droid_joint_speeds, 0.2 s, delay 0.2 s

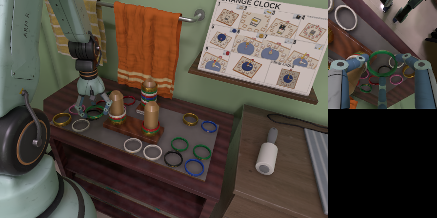R joints -16 18 130 -5 24 -81, 334 99 897, 0 0 -100, -19 98 0, 68, tips 0 -43 146, 36 21 147, -36 21 146. Torso joints 281. Base. Camera -165 -337 1411, 75 24 -62, 36 -93 8

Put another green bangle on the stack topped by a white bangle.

[0.32, 0.00, -0.54, 0.12, 0.52, -0.64, 0.63, 0.000, 0.000, 0.000, 0.000, 0.000, 0.000, 0.000, 0.000, 0.000, 0.000, 0.000, 0.000, 0.00]
